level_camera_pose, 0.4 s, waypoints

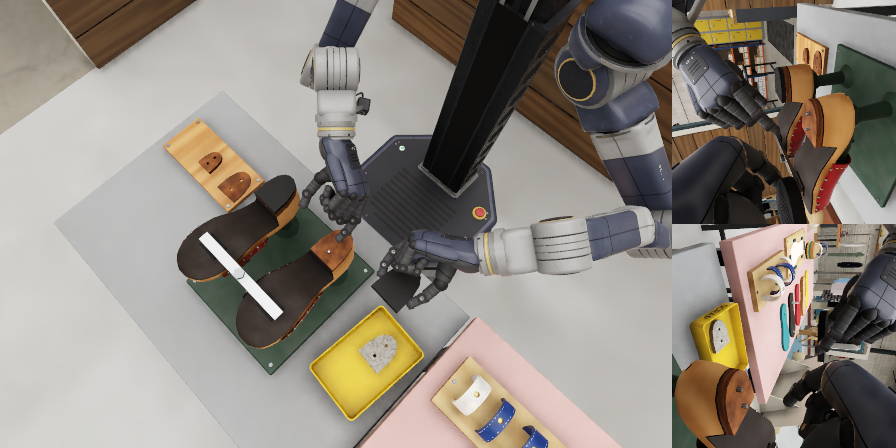R -35 711 271, -54 64 -54, 71 0 -70, 48, tips 15 4 124, 15 90 126, 6 44 73, -10 41 64, -22 40 57. L 83 694 153, -61 58 -54, 67 0 -75, 33, tips 15 -14 124, 15 -78 125, 7 -45 62, -10 -43 56, -22 -42 51. Base. Camera 949, -2 94 34, 100 2 0
R491678318446564446571500430048t500500500i500500500m500500500r500500500l500500500 L521673288439558446567500425033t500500500i500500500m500500500r500500500l500500500 B500500500

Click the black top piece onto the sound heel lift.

R479674340448563443574500433048t499499500i500501500m500500501r500499502l500500503 L502676304442560444570500428018t501473494i503527494l501501501
